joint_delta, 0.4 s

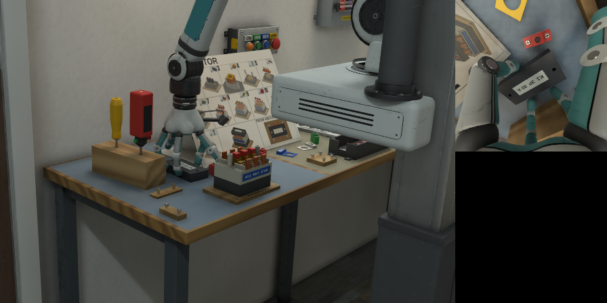R joints -4 54 101 0 25 -82, 578 32 28, 0 0 -100, 8 100 0, 76, tips 0 -46 147, 113 -37 129, 27 37 147, -27 37 147, -112 -36 130. Torso joints 784. Base. Camera -519 1077 548, 64 -71 -30, -73 -68 4

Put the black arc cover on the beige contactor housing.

R500503500500496500494t500504500i500500500m498498500r502497500l499500499 B500500500
